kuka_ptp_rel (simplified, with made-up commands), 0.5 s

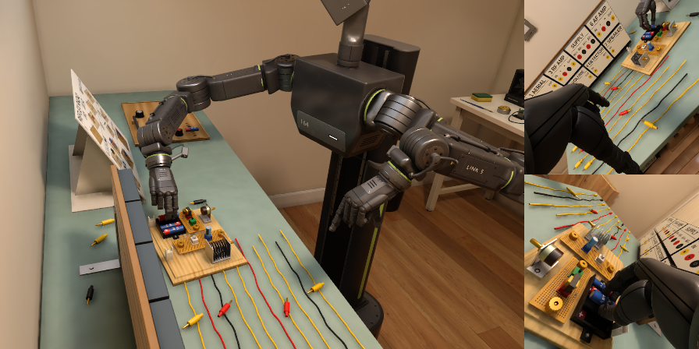R joints 74 32 -82 78 102 -48 -42, 589 -39 52, 9 13 -99, 24 96 15, 10, tips 13 28 104, 20 49 105, 5 51 105, -9 36 47, -18 35 43. L joints 127 105 -110 130 92 -71 2, 379 361 181, 0 0 -100, -91 42 0, 60, tips 13 11 103, 13 -88 104, 5 -36 62, -9 -33 56, -18 -33 51. Torso joints 646. Base. Camera 1000 785 679, -57 -67 -48, -78 62 8

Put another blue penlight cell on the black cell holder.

R: PTP_REL {A1 -0.31, A2 -0.13, A3 0.04, A4 -0.32, A5 -0.01, A6 0.13, A7 -0.36}
R: GRIP(0.0)
L: GRIP(60.3)
